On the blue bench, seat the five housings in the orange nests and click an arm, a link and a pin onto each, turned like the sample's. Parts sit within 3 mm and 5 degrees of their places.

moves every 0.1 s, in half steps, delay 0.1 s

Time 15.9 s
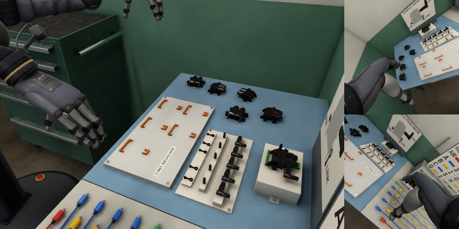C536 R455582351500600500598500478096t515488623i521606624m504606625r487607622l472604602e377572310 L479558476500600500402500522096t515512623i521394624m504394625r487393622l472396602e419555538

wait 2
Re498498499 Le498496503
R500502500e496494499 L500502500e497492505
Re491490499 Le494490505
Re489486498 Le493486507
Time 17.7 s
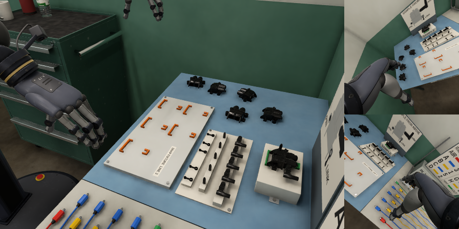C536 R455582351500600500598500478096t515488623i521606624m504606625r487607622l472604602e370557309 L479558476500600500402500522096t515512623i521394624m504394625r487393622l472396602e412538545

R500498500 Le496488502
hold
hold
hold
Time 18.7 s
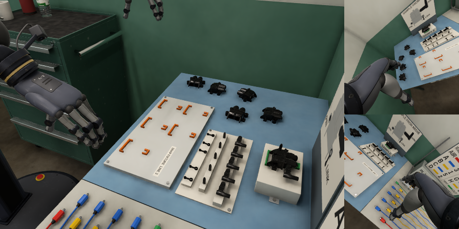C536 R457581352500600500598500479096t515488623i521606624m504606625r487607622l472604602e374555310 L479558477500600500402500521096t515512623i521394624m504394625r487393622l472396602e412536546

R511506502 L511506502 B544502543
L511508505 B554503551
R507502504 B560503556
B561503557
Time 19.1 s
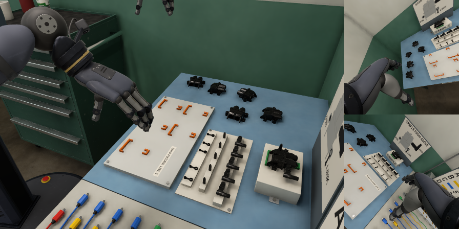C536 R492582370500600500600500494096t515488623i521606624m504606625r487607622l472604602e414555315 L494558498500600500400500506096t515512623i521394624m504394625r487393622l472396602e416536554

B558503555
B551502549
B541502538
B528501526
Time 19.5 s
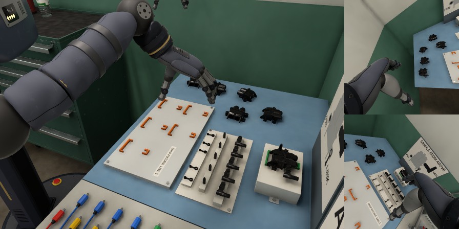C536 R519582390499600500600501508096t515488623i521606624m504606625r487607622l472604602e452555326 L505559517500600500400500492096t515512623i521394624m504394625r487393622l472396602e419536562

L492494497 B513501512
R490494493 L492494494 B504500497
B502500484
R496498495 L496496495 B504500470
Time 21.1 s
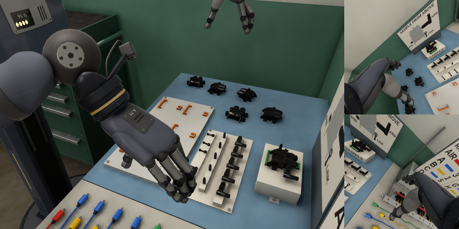C536 R494582317500600500589500455096t515488623i521606624m504606625r487607622l472604602e399555297 L547558432500600500411500545096t515512623i521394624m504394625r487393622l472396602e499536515

L499500504 B504500475
R502498504 B502500488
R503498507 L498500506
hold
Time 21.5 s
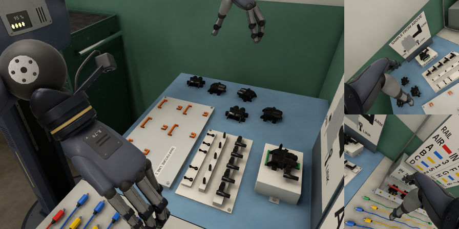C536 R489582311500600500587500450096t515488623i521606624m504606625r487607622l472604602e394555297 L548558424500600500413500550096t515512623i521394624m504394625r487393622l472396602e503536509

hold
hold
hold
hold
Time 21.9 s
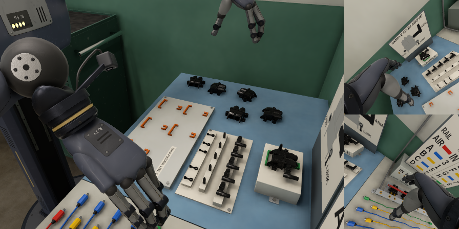C536 R489582312500600500587500451096t515488623i521606624m504606625r487607622l472604602e395555297 L548558425500600500413500549096t515512623i521394624m504394625r487393622l472396602e503536510

R500500500
hold
hold
hold
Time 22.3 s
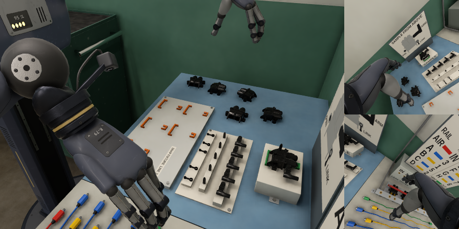C536 R490582312500600500587500451096t515488623i521606624m504606625r487607622l472604602e395555297 L548558425500600500413500549096t515512623i521394624m504394625r487393622l472396602e503536510

Li499500500m500504500
Li498500500m500524497r500516501l500505502
Li496500500m501550480r500543492l502529507
Li495500500m502554456r502561465l506557491
Lm502532457r503546448l507557463
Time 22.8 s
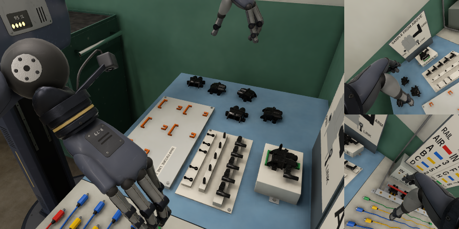C536 R490582312500600500587500451096t515488623i521606624m504606625r487607622l472604602e395555297 L548558425500600500413500549077t515512623i517394624m505445603r488440610l474430608e503536510

Lm501511475l504531455
Ll500507469
Lm500501495l500500490
L502502501t500498501i500502501r500499496l501499495
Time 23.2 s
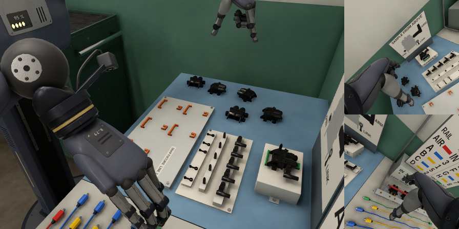C536 R490582312500600500587500451096t515488623i521606624m504606625r487607622l472604602e395555297 L548558425500600500413500549071t515512623i515396624m506456577r490460570l478462562e503536510

L517522507t500490501i500511501
L540548513500498500500t500488501i500512501
L560570519500496500500t500487501i500504500r500500499
L572584522500496500500i500503500
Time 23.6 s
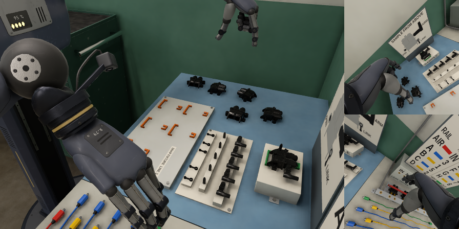C536 R489582312500600500587500451096t515488623i521606624m504606625r487607622l472604602e395555297 L555567427500600500412500548053t515500626i515407626m506456574r490459566l479461559e502539511

L575590524500496500500t500498501i500508501r500500499
L575592524498496499500t500509498i500500499
L575592524499496497500t500503498i500499499
L577590526499496497500t500497498i500498499
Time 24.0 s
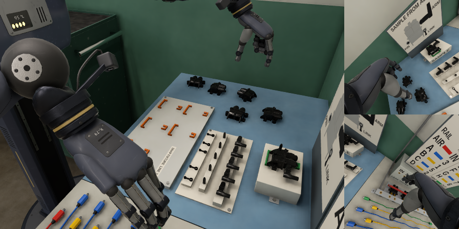C536 R490582312500600500587500451096t515488623i521606624m504606625r487607622l472604602e395555297 L572587432499600500411500546054t515502625i515409625m506456574r490460566l479461559e502545508

L578590524501496498500t500486501i501517500m500500499r500500499l500500499
L576592523501494498500t500499500i500501500m500500501r500500501l500500501e512526457
L570596521t500501500i500496500m500500501r500500501l500500501
L561598520499496497500i499491500
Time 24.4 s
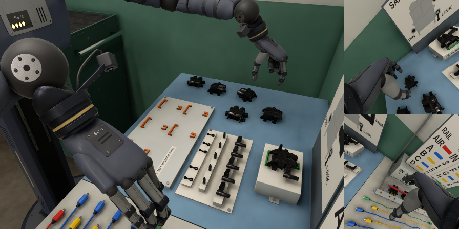C536 R490582312500600500587500451096t515488623i521606624m504606625r487607622l472604602e395556297 L586604437499600501410499543044t515495625i516416626m506456574r490460566l479461559e504551499

L543592515
L525580510
L511550502
hold
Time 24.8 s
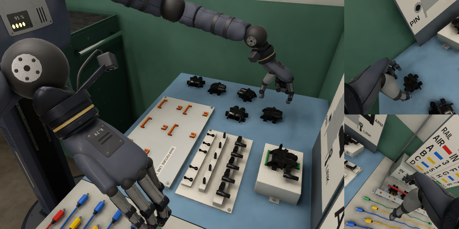C536 R490582312500600500587500451096t515488623i521606624m504606625r487607622l472604602e395556297 L594623440500600500409500542049t515497625i515410626m506456575r490460566l479461560e505558490

L500500500
hold
L500502500t500499500i500502500
L504512501t500497500i501504500m500500499r500500499
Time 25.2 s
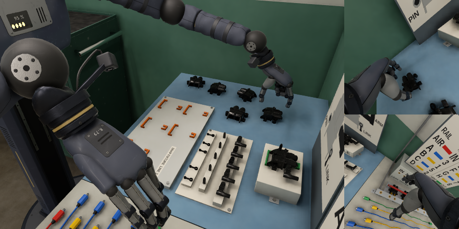C536 R489582312500600500587500451096t515488623i521606624m504606625r487607622l472604602e395556297 L594623440500600500409500542049t515497625i515410626m506456575r490460566l479461560e505558490

L508524503t500500499i500501500
L505532503t500495500i500505500l500500499
L503536502t500499500i500502500l500501500
L500534500t500495500i500504500
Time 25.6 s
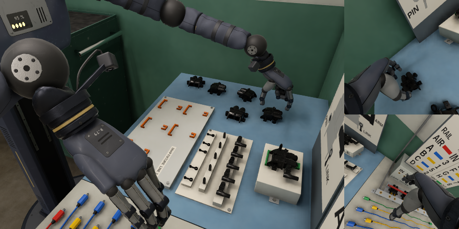C536 R490582312500600500587500451096t515488623i521606624m504606625r487607622l472604602e395556297 L595630440500600500409500542043t515493624i515415626m506456574r490460566l479461559e505560485

L500528500t500496500i500504500m500500501
L500520500i500504500
L500512500t500496500i500505500
L500506500t500496500i500505500
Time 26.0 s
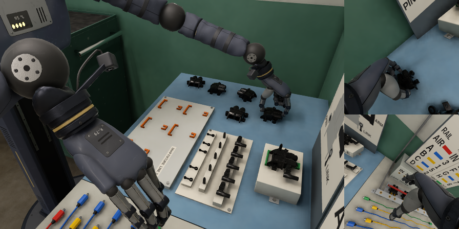C536 R490582312500600500587500451096t515488623i521606624m504606625r487607622l472604602e395556297 L595634440500600500409500542037t515489624i515419626m506456575r490460566l479461560e504562483

Lt500501500i500500499
Lt500494500i500507500m500500499l500499499
Lt500486498i501515498m500500497r500500497l501500498
Lt501478497i502522497l501500497
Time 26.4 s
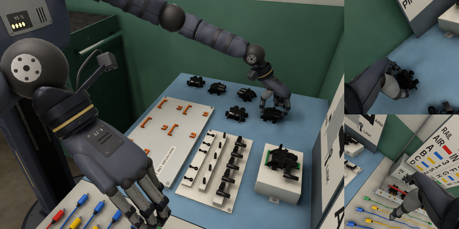C536 R490582312500600500587500451096t515488623i521606624m504606625r487607622l472604602e395556297 L595634440500600500409500542034t515488624i515421625m506456573r490460565l479461559e504562482

Lm500500497r500500497l501500497
Lt502477496i503523495m500500497r500500497
Lm500500497l501500497
L500498500m500500497r500500497
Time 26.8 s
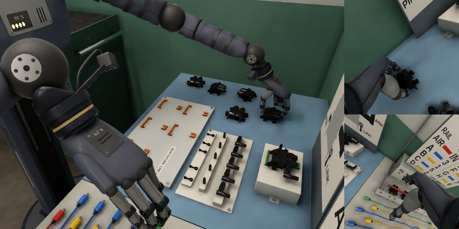C536 R490582312500600500587500451096t515488623i521606624m504606625r487607622l472604602e395556297 L595634440500600500409500542033t515487624i515422625m506456569r491460561l479461555e504562482

L492472497
L483436493m500500497r499499497l500500498
L455428489e492472576
L423440479m500500497l500499499
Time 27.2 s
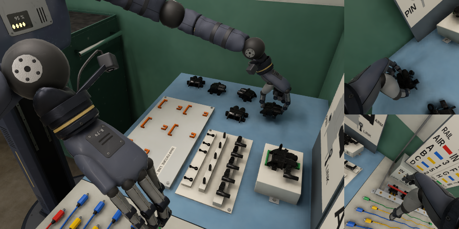C536 R490582312500600500587500451096t515488623i521606624m504606625r487607622l472604602e395555297 L591624439501600500409501542033t515487624i516422625m506456566r490459558l479461553e504558492

L399464470499500502500
L387482464m500499498r500499499l500499499
L381496462
L379500461
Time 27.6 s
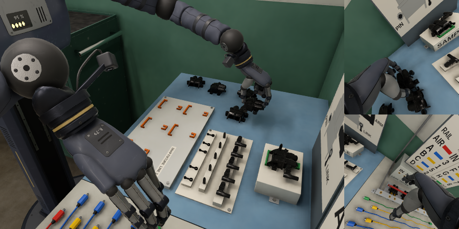C536 R490582312500600500587500451096t515488623i521606624m504606625r487607622l472604602e395555297 L565619431501600500409501542034t515487624i516422625m506455563r490458557l479460552e498557506

L379500461i502522496m500500499r500499499l500499499
L379500461
L379502461e487512508
L381502462
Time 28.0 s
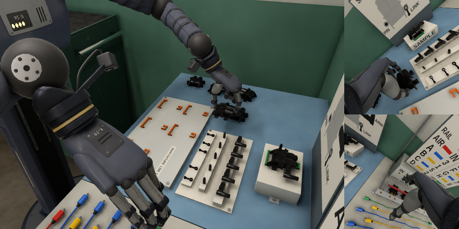C536 R490582312500600500587500451096t515488623i521606624m504606625r487607622l472604602e395555297 L539619423501600500409501542033t515487624i516422625m506455563r490458556l478459551e494560511

L381502462502498501500
L379504464
L400520469
L434542479
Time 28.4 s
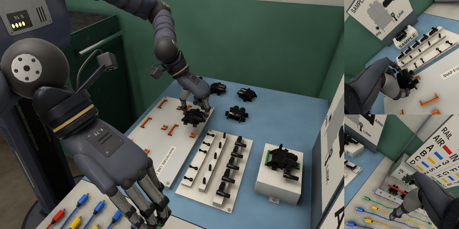C536 R489582312500600500587500451096t515488623i521606624m504606625r487607622l472604602e395555297 L518621416501600500409501541033t515487624i516422625m506455563r490458556l478459551e491567508

L466542489
L488522497
hold
hold
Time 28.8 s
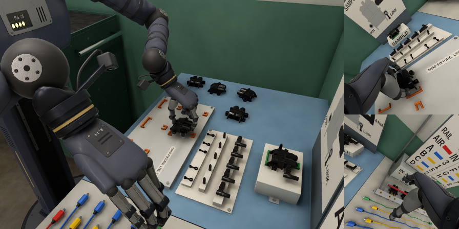C536 R490582312500600500587500451096t515488623i521606624m504606625r487607622l472604602e395555297 L513627415500600500409500541033t515487624i516422625m506455563r490458556l478459551e489571506

L500500500
L498508499498500499500
L497516498498500496500
L498516499498498496500
L500514500
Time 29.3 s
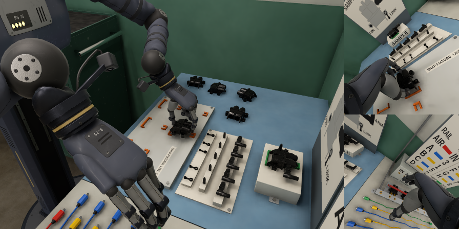C536 R490582312500600500587500451096t515488623i521606624m504606625r487607622l472604602e395555297 L513629415502600499409502541033t515487624i516422625m506455563r490458556l478459551e488572506

L500514500
L500514500
L500508500e503498499
hold
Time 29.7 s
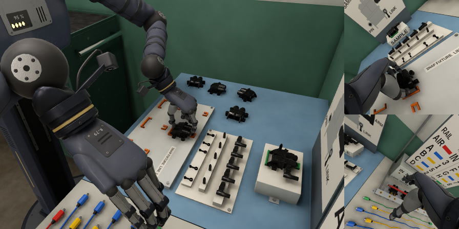C536 R490582312500600500587500451096t515488623i521606624m504606625r487607622l472604602e395555297 L513632415502600499408503540033t515487624i516421625m506455563r490458556l478459551e487573506

hold
L500500500t502483498i501517497r500499500
L500498500t500494500i500506500r500499500
L500496500t500501500i500499500r500501500
L500496500t500502500i500498500r500501500
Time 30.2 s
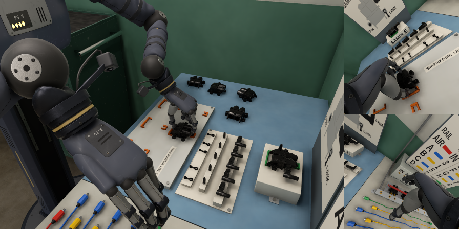C536 R490582312500600500587500451096t515488623i521606624m504606625r487607622l472604602e395555297 L513631415502600499408502540035t515488624i515420626m506455563r490457556l478459551e488572506

L500496500t500503500i500497500
Lt500504500i500497500
Lt500505500i500494500m500501505r500500503l500500503
Lm500501506r500501504l500501503
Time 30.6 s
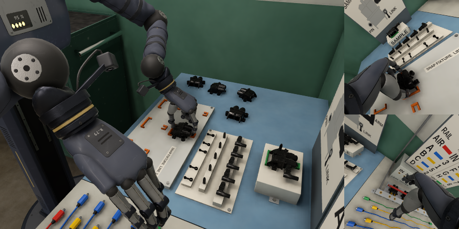C536 R490582312500600500587500451096t515488623i521606624m504606625r487607622l472604602e395555297 L513631415502600499408503540041t515492624i515417626m506455563r490458556l478459551e488572506

L500494500t500503500i500496500m500500506r500501507l501502506
L503468502t500503500i500496500m500500506l500501503
L512442508500502500500m500500505r500501504l500500503
L545446526500504500500m500500504r500500502l500500502
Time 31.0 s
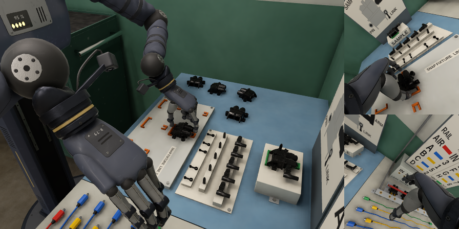C536 R490582312500600500587500451096t515488623i521606624m504606625r487607622l472604602e395555297 L514626415502600499408503540047t515496624i515411626m506456571r490459563l478460556e489570507

L579464544502506501500m500500502r500500502
L598484555501508503500l500500502
L604496556499508502500e508446534
L606498557500508500500l501500501
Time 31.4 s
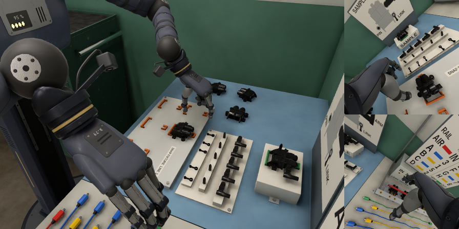C536 R490582312500600500587500451096t515488623i521606624m504606625r487607622l472604602e395555297 L533620426501600500411501545049t515497624i515410626m506456574r490459566l478460559e491559515

L603498558500508500500
L602500557499506502500
L598502555499506502500
L583508545500506500500
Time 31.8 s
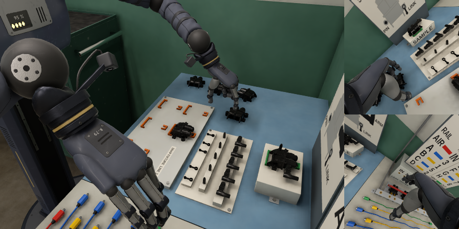C536 R489582312500600500587500451096t515488623i521606624m504606625r487607622l472604602e395555297 L552620436500600500413500549049t515497624i515410626m506456574r490459566l479460559e493552517

L561514534
L532512517500502500500
hold
hold
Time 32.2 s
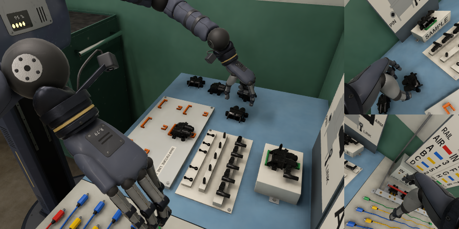C536 R490582312500600500587500451096t515488623i521606624m504606625r487607622l472604602e395555297 L564622442499600499415500552049t515497624i515410626m506456574r490459566l479460559e494553516

L497500501501500498500
L499500502
hold
L500502500t500499500i500502500
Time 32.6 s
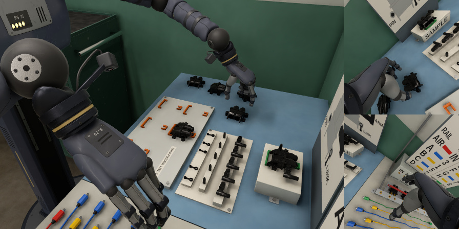C536 R490582312500600500587500451096t515488623i521606624m504606625r487607622l472604602e395555297 L563622442500600500415500552049t515497624i515410626m506456574r490459566l479460559e494553516

L499514502t500495500i500505500
L499526502t500499500i500501500
L501536503t500493500i500506500m500500499
L501538503t500497500i500503500m500500501
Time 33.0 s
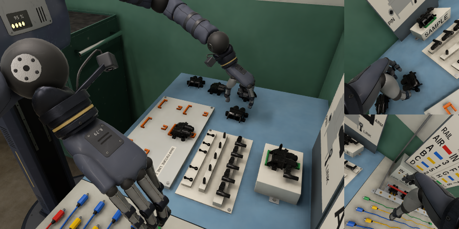C536 R489582312500600500587500451096t515488623i521606624m504606625r487607622l472604602e395555297 L563627443500600500415500552043t515493624i515413626m506456574r490459566l479460559e494555515

L500534500t500496500i500504500m500500501
L500526500t500496500i500504500
L498518499
L498512499t500497500i500504500
